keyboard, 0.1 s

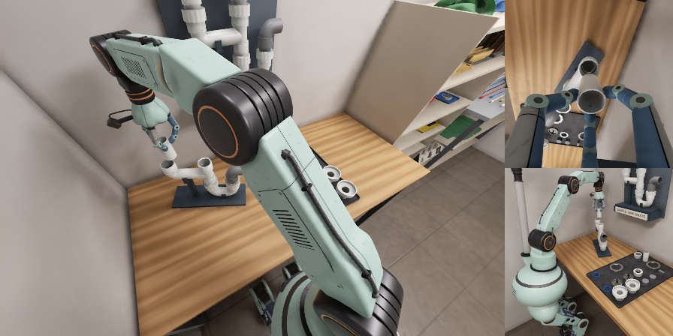R -278 388 423, 1 100 0, -14 1 99, 31, tips 0 -24 145, 27 15 146, -12 9 144. Base. Camera 708, 0 78 63, 100 0 0

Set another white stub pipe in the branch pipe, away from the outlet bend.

> a1 s1 x15
